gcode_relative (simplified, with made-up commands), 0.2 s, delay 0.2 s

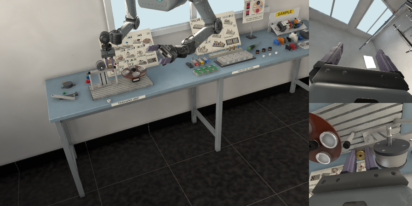R 280 -279 979, 0 0 -100, 82 -57 0, 26. L 423 290 1243, 96 -6 28, 18 90 -40, 94. Base. Camera 1477 1243 1871, -61 -58 -55, -64 76 -9

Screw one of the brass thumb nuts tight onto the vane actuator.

T1 G91 G1 X-0.1 Y0.0 Z0.0 A0.0 B-0.3 C-7.4 S40.8
